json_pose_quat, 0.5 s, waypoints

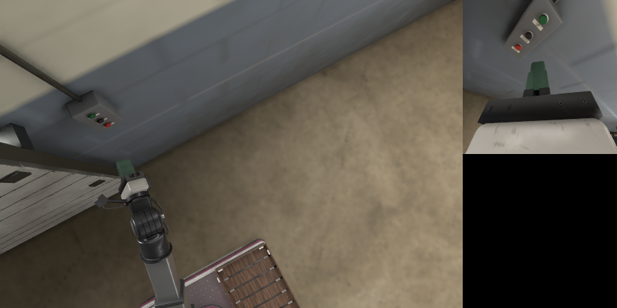R 144 821 1284, 3 98 -20, 57 15 81, 0. Camera 369 610 2248, 6 10 -99, 88 -47 1
{"arm": {"position": [0.144, 0.821, 1.284], "rotation": [0.178, -0.239, -0.738, -0.606], "gripper": 0.000}}

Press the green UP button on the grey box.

{"arm": {"position": [0.115, 0.883, 1.294], "rotation": [0.159, -0.180, -0.745, -0.623]}}
